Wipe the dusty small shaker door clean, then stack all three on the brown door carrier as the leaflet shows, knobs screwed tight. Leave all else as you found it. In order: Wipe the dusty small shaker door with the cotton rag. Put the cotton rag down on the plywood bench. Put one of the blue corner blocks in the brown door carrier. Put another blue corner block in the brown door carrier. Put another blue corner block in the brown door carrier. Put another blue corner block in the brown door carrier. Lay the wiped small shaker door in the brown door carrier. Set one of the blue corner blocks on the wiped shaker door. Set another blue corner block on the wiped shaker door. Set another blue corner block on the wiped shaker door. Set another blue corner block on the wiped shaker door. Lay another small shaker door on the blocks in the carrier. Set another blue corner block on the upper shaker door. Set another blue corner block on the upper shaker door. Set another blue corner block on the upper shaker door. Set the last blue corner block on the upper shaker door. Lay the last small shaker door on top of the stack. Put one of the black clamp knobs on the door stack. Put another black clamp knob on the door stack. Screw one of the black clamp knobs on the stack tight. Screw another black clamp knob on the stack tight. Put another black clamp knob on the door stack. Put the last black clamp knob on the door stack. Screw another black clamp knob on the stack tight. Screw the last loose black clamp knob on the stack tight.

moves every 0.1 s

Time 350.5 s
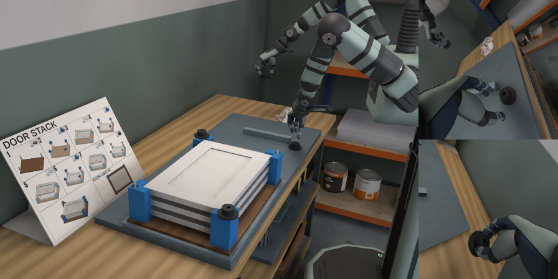C523 R565621718500600500400500505025t512521604i520558605m505560605r492536547e634527688 L586651624500600500513500401046t513490605i520431606m505432605r492466555e588545559

L508510511
L503503503500501500500
L501500499
hold
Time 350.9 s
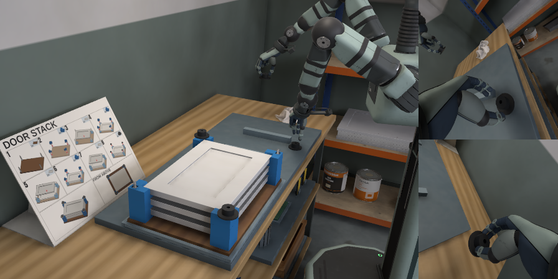C523 R565621718500600500400500505025t512521604i520558605m505560605r492536547e634527688 L588653627500600500509500400046t513490605i520431606m505432605r492466555e587547563

hold
hold
hold
hold
R500499497 L501499497
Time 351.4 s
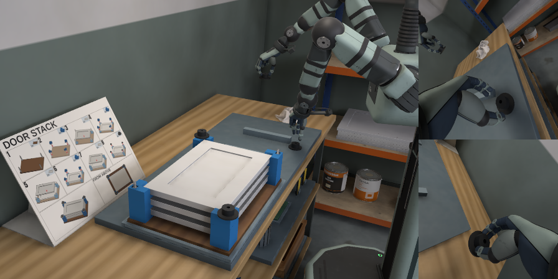C523 R565621718500600500400500505025t512521604i520558605m505560605r492536547e634527688 L588653627500600500509500400046t513490605i520431606m505432605r492466555e587547563

hold
hold
hold
L500496503500509500500
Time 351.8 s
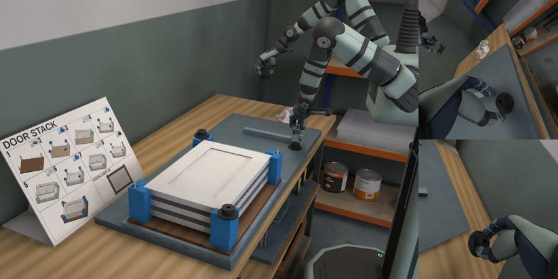C523 R565621717500600500400500505025t512521604i520558605m505560605r492536547e634527688 L588653627500600500508500400046t513490605i520431606m505432605r492466555e587547562

L500493506500517500500
L500496505501518500500
L500501504501514500500
L501502502500508500500
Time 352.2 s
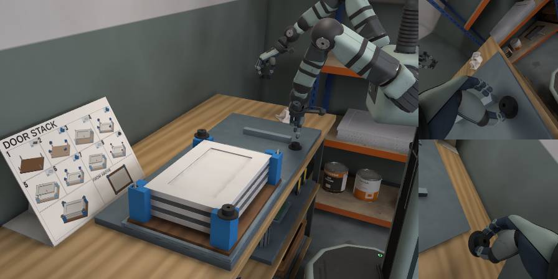C523 R565621717500600500400500505025t512521604i520558605m505560605r492536547e634527688 L587652630500600500484500401046t513490605i520431606m505432605r492466555e587548563

L501501500500503500500
hold
hold
Rt502513497i499494499m500493497
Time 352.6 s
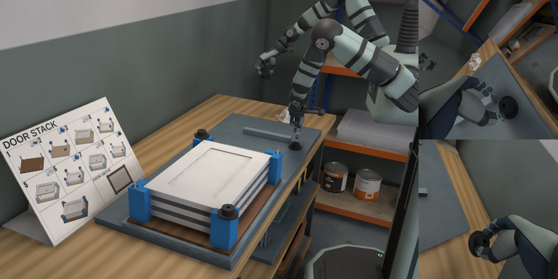C523 R565621717500600500400500505025t512521604i520558605m505560605r492536547e634527688 L587653630500600500483500401046t513490605i520431606m505432605r492466555e587548563

hold
hold
L501512500
L502523500
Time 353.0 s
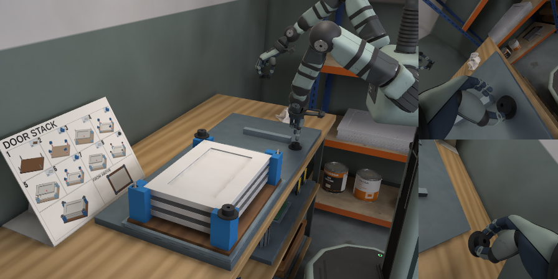C523 R565621717500600500400500505025t513521604i520559605m505559604r492536547e634527688 L588656630500600500483500401046t513490605i520431606m505432605r492466555e586550564

L501525500
L500521500
L501512499
hold
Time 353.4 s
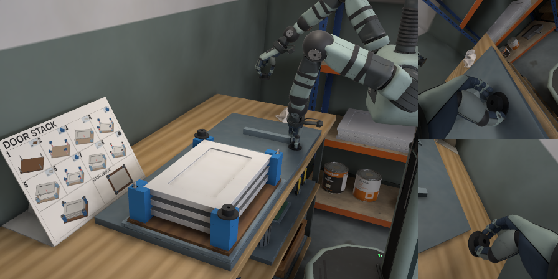C523 R565621717500600500400500505025t513521604i520559605m505559604r492536547e634527688 L587664630500600500483500401046t513490605i520431606m505432605r492466555e583557567

hold
Lt500498500i500502500m500501500
Lt500495500i500505500m500505500
Rt500513496m500494498 Lt500492500i500508500m500508500
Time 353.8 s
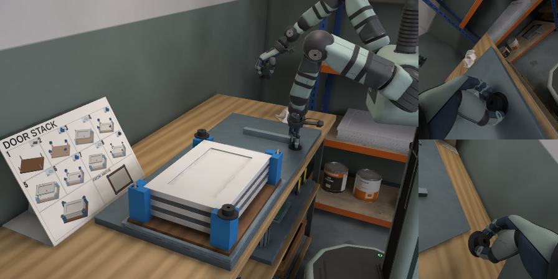C523 R565621717500600500400500505025t513521604i520559605m505559604r492536547e634527688 L588663630500600500483500401040t513487605i520434606m505434605r492466555e583557567

Lt500490500i500510500m500511500
Lt500496500i500502500m500501500
Lt500489498i499506499m500504499r500500498
Lt501481495i499509498m499508497
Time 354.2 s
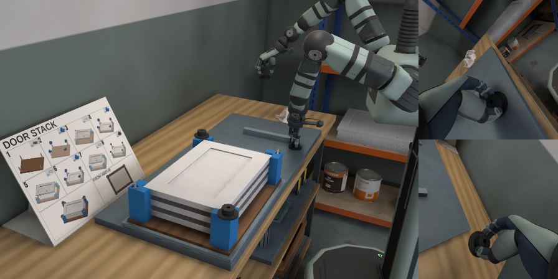C523 R565621717500600500400500505025t512521604i520559605m505559604r492536547e634527688 L588663630500600500483500401028t513480605i520440605m506439605r492466555e583557567

Lt502478493i499511497m499511496r500500497
L500498499t502481493
L501489499t502480493i499511497m500512496r500500498
L501480499t501481494r500500498
